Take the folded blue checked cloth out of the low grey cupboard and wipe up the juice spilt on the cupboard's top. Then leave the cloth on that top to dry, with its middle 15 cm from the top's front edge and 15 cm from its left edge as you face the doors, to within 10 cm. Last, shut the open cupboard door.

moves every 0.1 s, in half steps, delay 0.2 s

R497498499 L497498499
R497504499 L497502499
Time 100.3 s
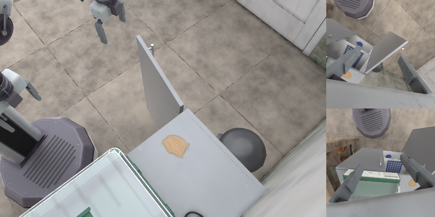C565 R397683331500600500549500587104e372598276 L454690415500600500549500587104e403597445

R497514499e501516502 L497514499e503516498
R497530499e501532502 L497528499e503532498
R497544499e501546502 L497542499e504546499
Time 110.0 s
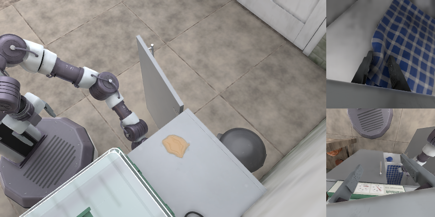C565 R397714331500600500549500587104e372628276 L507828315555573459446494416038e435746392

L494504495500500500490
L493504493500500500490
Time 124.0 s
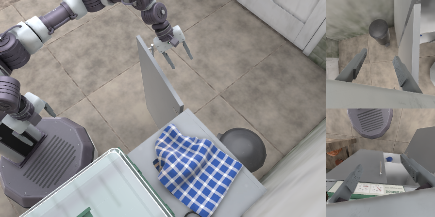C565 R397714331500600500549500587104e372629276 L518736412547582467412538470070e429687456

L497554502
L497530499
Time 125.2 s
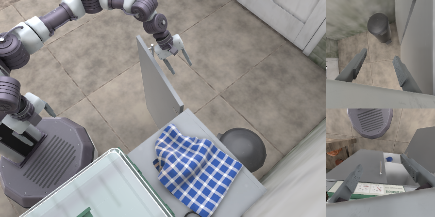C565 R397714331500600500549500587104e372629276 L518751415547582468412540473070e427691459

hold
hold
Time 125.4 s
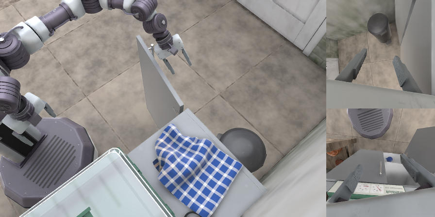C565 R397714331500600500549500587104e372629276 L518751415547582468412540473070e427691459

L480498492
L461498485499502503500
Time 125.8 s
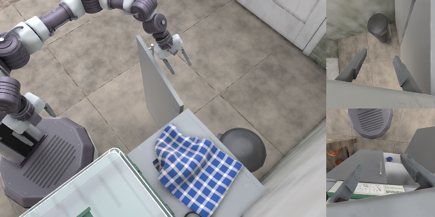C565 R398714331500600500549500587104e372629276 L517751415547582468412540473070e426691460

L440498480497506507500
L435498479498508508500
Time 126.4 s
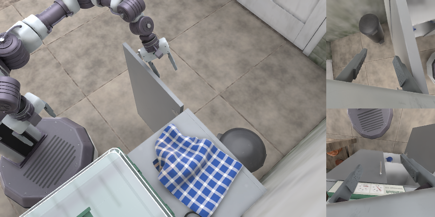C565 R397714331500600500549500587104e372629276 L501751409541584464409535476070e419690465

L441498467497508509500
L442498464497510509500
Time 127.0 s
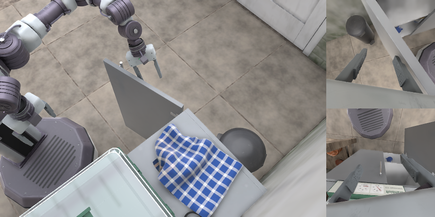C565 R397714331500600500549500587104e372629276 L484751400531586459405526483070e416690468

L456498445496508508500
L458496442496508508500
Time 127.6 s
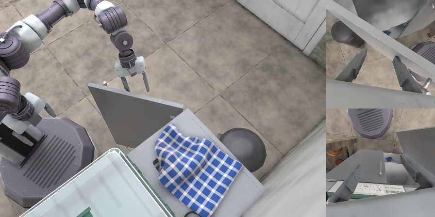C565 R397714331500600500549500587104e372628276 L471751384520586453402518491070e420690465

L478496435496510508500
L479496437496510508500
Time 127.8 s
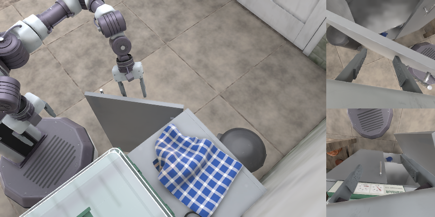C565 R397714331500600500549500587104e372628276 L468751378516586452401515493070e423690462

L482498437495510506500
L486498440495508506500
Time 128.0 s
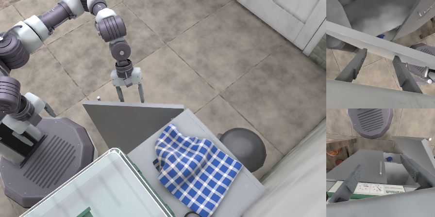C565 R397714331500600500549500587104e372628276 L466751372513586450401512496070e427690459

L487498441493510507500
L491496448495508506500
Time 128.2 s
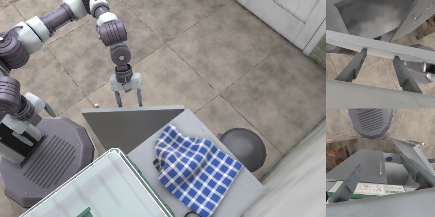C565 R397714331500600500549500587104e372628276 L465751366509585448400510499070e430690456

L495498453495508506500
L496498455495508506500
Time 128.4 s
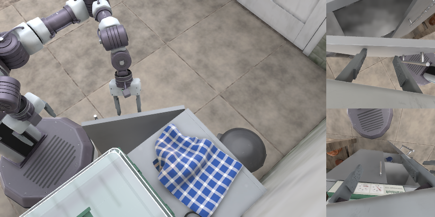C565 R397714331500600500549500587104e372628276 L464751360505584446400507502070e433691452

L497498456495508506500
L499496460496506505500
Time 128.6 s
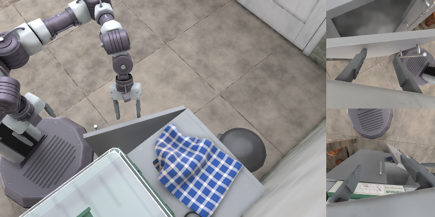C565 R397714331500600500549500587104e372628276 L464751355502583445400505504070e436691449

L500498464498504504500
L501498470497504502500
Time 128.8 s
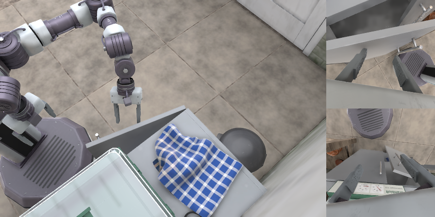C565 R397714331500600500549500587104e372628276 L463751350498582443400502508070e439692444

L503498472497504502500e511496478
L503498472497504502500
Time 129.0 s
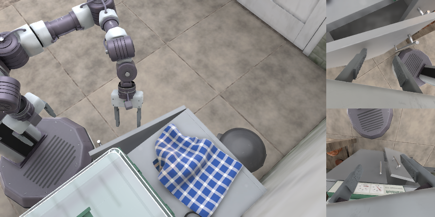C565 R397714331500600500549500587104e372628276 L464751347496582442400501509070e440692443

L503496472498504504500
L503498472498504504500
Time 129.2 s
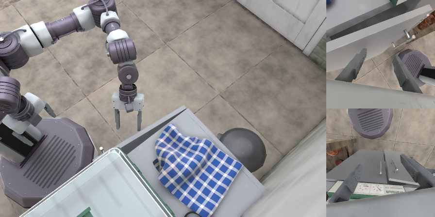C565 R397714331500600500549500587104e372628276 L464751344494581441401500510070e442692441

L503498472497504502500
L502498474497504502500
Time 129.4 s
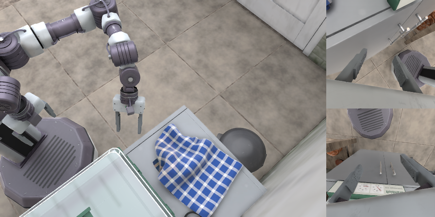C565 R397714331500600500549500587104e372628276 L465751342492580441401499512070e443692439

L500498483
hold
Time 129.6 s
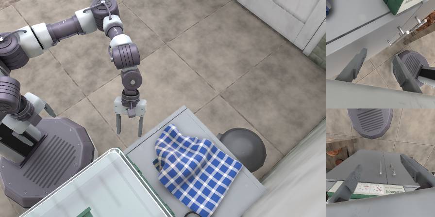C565 R397714331500600500549500587104e372628276 L465751339491580440401498513070e444692436

hold
hold
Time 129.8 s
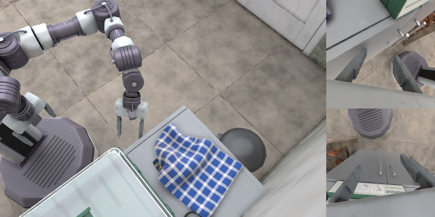C565 R397714331500600500549500587104e372628276 L465751337489579440401497514070e445692434

hold
hold
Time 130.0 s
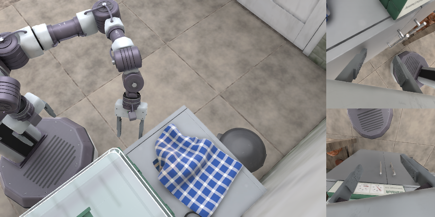C565 R397714331500600500549500587104e372628276 L465751337489579440401498514070e445692434

L498498501
hold
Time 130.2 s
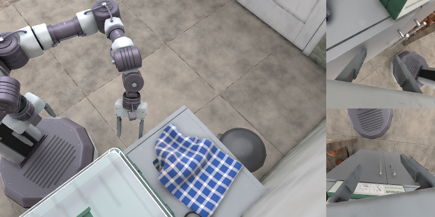C565 R397714331500600500549500587104e372628276 L465751337489579440401498514070e445692434

hold
hold
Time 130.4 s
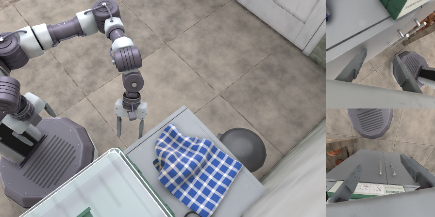C565 R397714331500600500549500587104e372628276 L465751337490579440401498514070e445692434

L484488516
L469476533
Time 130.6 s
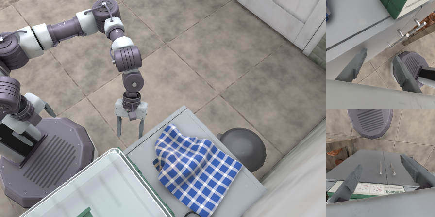C565 R397714331500600500549500587104e372628276 L465751337490579440401498514070e445692435

L452462554
L443454565
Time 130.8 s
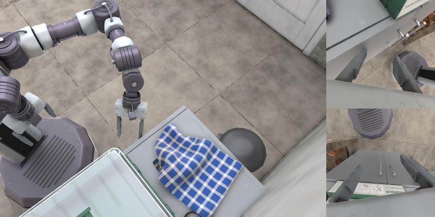C565 R398714331500600500549500587104e372628276 L465750338489579440401497514070e445692435

L447458560
L458468545
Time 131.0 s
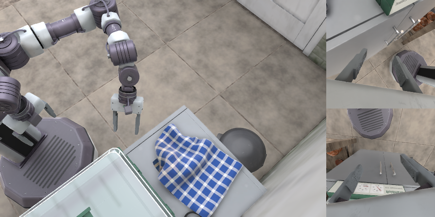C565 R397714331500600500549500587104e372628276 L461747343490579440401498514070e442691441

L477484523
hold
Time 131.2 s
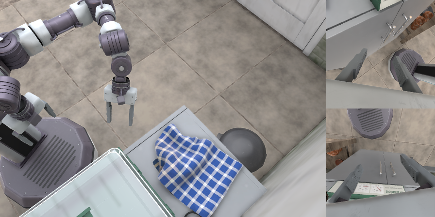C565 R397713331500600500549500587104e372628276 L455743349490579440401498514070e437689448

hold
L497498499
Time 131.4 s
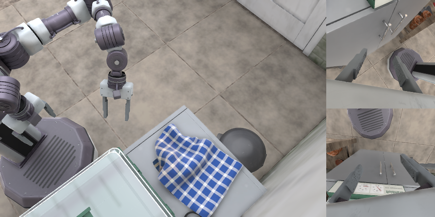C565 R397714331500600500549500587104e372628276 L453741352490579440401498514070e435689450

hold
hold
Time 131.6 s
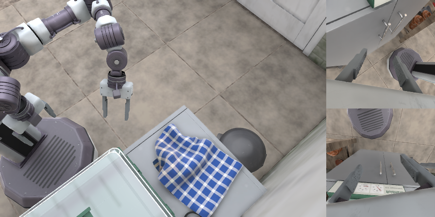C565 R397714331500600500549500587104e372628276 L453741352490579440401498514070e435689451

hold
hold
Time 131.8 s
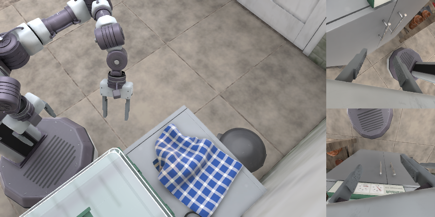C565 R397714331500600500549500587104e372628276 L453741352490579440401498514070e435689451

hold
hold
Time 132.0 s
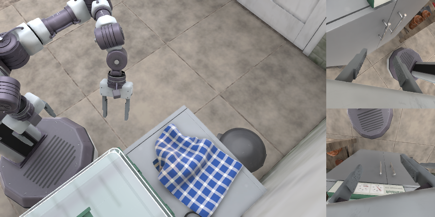C565 R397714331500600500549500587104e372628276 L453741352490579440401498514070e435689451

hold
hold
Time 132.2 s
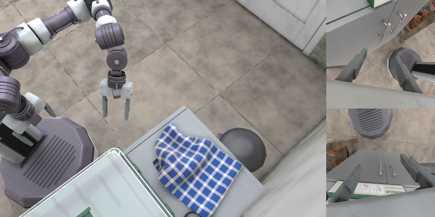C565 R397714331500600500549500587104e372628276 L453741352490579440401498514070e435689451

hold
hold
